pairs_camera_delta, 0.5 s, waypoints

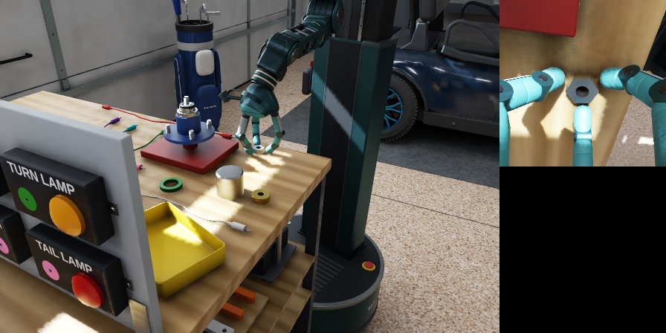R 23 -52 1022, 0 87 49, 79 -30 54, 38, tips 0 -28 153, 23 14 152, -24 14 152. Base. Camera 1308, 0 -87 -49

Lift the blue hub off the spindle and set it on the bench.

position x=-53 y=-98 z=-68 rotation rx=+0.3 ry=+12.2 rz=+7.1 grip=+31 thumb thumb_x=+0 thumb_y=-15 thumb_z=+0 index index_x=+14 index_y=+9 index_z=+0 middle middle_x=-14 middle_y=+7 middle_z=+0 | base forward=+0 left=+0 turn_left=+0.0
